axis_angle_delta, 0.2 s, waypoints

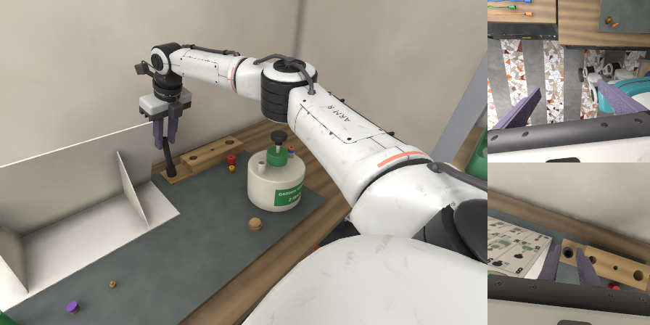R 696 -406 148, 34 1 -94, 1 -100 0, 33. L 230 340 371, 0 0 -100, 0 -100 0, 128. Base. Head -51 35. Camera 125 -69 504, 51 -64 -57, -78 -62 0

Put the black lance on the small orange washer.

right position: 0.0 0.0 0.0; gripper: 0.0
left position: 0.0 0.0 0.0
base: 0.0 0.0 0.0
